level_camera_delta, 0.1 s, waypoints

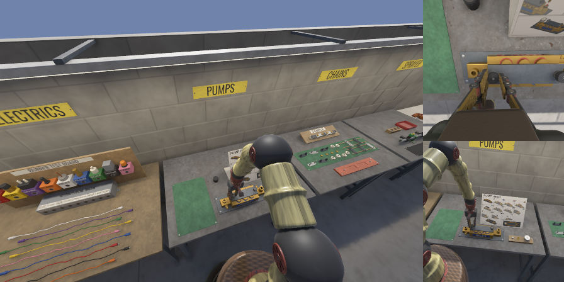R 151 952 451, 0 100 0, 95 0 32, 27. Base. Camera 1058, 0 69 72, 100 0 0

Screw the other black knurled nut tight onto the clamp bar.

R500500500500589500473 B500500500
